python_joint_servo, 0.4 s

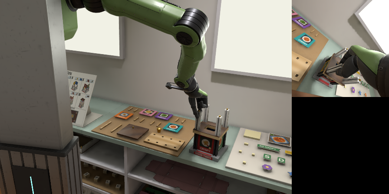R joints -49 71 99 -35 83, 282 -546 197, -8 -20 -98, 90 -43 2, 5, tips 15 32 125, 16 61 126, 6 44 68, -10 41 60. Torso joints 894. Base. Camera -831 -507 685, 92 17 -35, 18 -98 1
arm.servo_j([-0.849, 1.230, 1.726, -0.614, 1.449])
arm.gripper.move(0.005)
arm.move_thumb(0.015, 0.032, 0.125)
arm.move_index(0.016, 0.061, 0.126)
arm.move_middle(0.006, 0.044, 0.068)
arm.move_ring(-0.010, 0.041, 0.060)
torso.move(0.894)
base.move(0.000, 0.000, 0.000)

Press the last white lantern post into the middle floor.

arm.servo_j([-0.792, 1.145, 1.691, -0.604, 1.352])
arm.gripper.move(0.000)
arm.move_thumb(0.016, 0.037, 0.124)
arm.move_index(0.016, 0.056, 0.125)
arm.move_middle(0.006, 0.044, 0.069)
arm.move_ring(-0.010, 0.041, 0.061)
